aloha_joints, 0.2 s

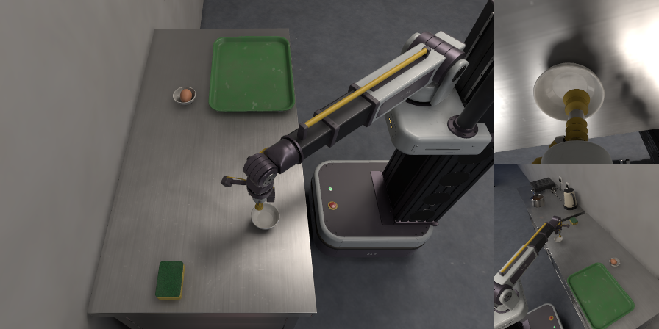R joints -38 91 120 89 0 -91 38, 595 422 59, 0 0 -100, 0 -100 0, 40. Torso joints 641. Camera 616 907 990, 1 -56 -83, -100 0 -1
[-0.659, 1.587, 0.120, 0.089, -0.001, -1.587, 0.659, 1.00, 0.641]

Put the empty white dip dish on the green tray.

[-0.674, 1.589, 0.119, 0.087, 0.000, -1.589, 0.674, 1.00, 0.641]
